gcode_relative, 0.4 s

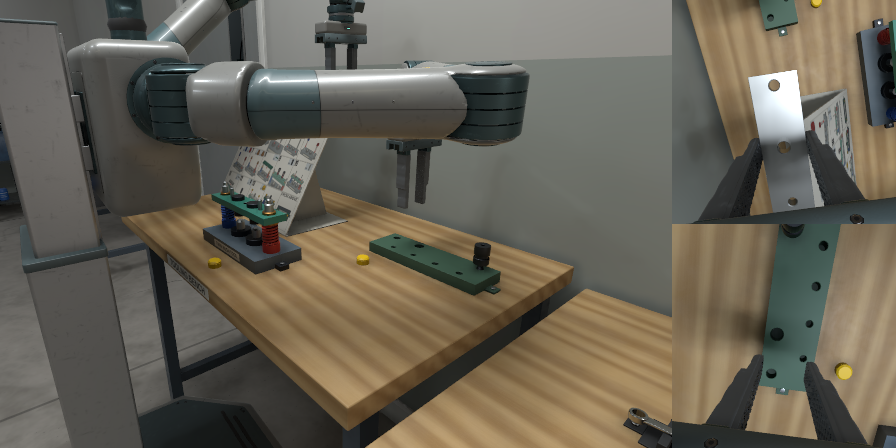R 542 -269 133, 0 -1 -100, -100 -6 0, 48. L 553 12 356, 0 0 -100, -100 1 0, 50. Base. Camera -136 -915 399, 55 77 -33, 81 -59 0

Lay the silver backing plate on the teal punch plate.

T2 G91 G1 X-67.9 Y-33.6 Z-45.6 A0.0 B0.0 C0.0 S39.8
